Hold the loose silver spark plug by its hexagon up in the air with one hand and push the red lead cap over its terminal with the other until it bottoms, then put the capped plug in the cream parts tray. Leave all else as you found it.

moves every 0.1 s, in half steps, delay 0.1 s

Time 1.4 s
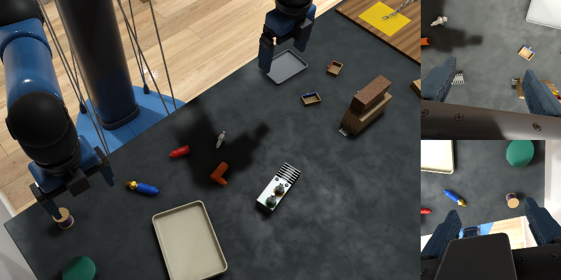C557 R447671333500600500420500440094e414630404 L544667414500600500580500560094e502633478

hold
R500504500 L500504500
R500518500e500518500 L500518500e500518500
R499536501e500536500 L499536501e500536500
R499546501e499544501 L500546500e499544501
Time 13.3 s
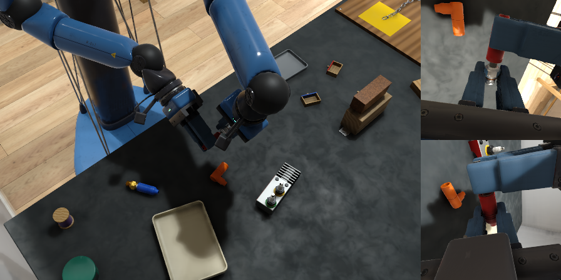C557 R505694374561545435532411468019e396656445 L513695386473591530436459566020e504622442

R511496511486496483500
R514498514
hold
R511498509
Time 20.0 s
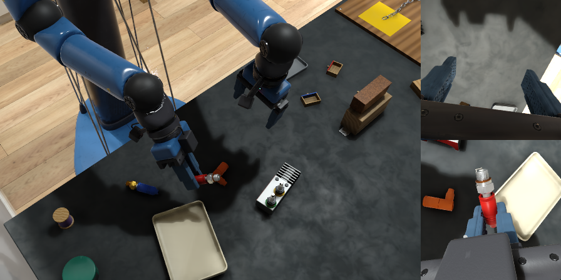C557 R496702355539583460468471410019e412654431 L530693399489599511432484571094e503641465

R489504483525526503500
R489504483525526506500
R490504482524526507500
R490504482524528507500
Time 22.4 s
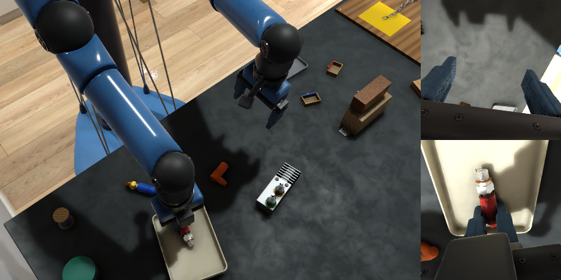C557 R487720340499600501411500454019e440627395 L530693399489599511432484571094e503641465

hold
hold
hold
R500486500
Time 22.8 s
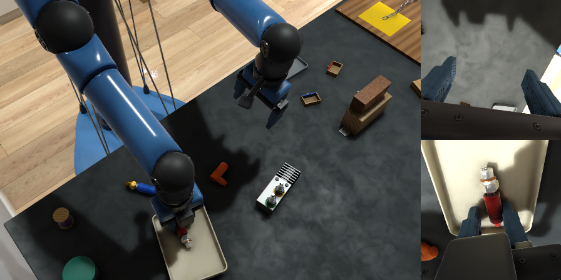C557 R487720340499600501411500454034e440627395 L530693399489599511432484571094e503641465

R500458500
R493436507
R481430521
R470430535500500500540
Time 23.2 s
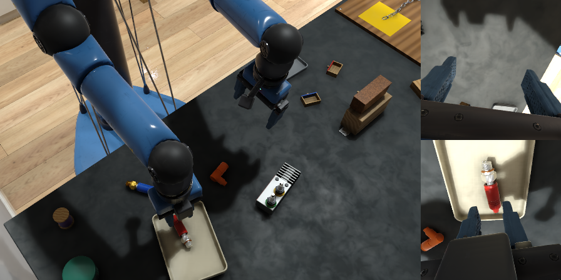C557 R485707342500600501411500454034e434636401 L530693399489599511432484571094e503641465

R457434548500500500540
R453442555501500501540
R457452551501500501540
R466464539501500501537
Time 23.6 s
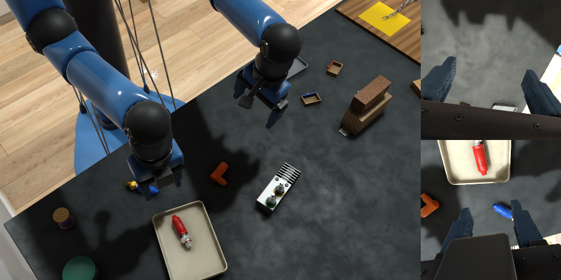C557 R477695352500600500411500454064e426644410 L530693399489599511432484571094e503641465

R481482521
hold
hold
hold
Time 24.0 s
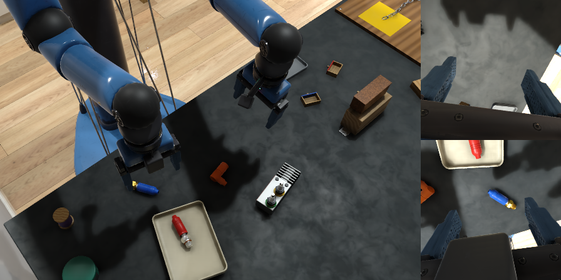C557 R474692356500600501411500454093e422647415 L530693399489599511432484571094e503641465

hold
hold
hold
hold
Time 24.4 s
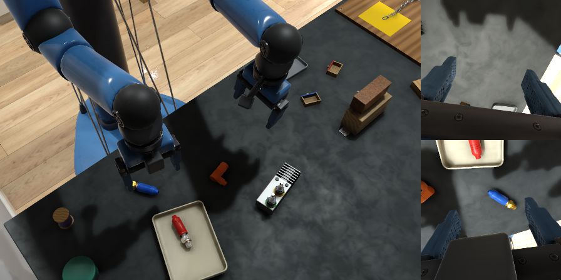C557 R474692356499600501411500454093e422647414 L530693399489599511432484571094e503641465

hold
hold
hold
hold
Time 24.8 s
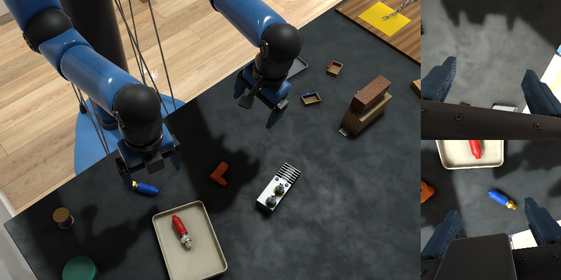C557 R474692355499600501411500454093e422647414 L530693399489599511432484571094e503641465

hold
hold
hold
hold
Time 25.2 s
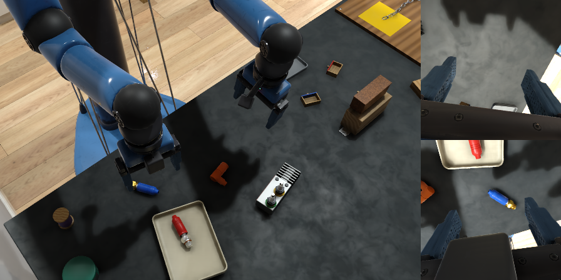C557 R474692356499600501411500454093e422647414 L530693399489599511432484571094e503641465

done
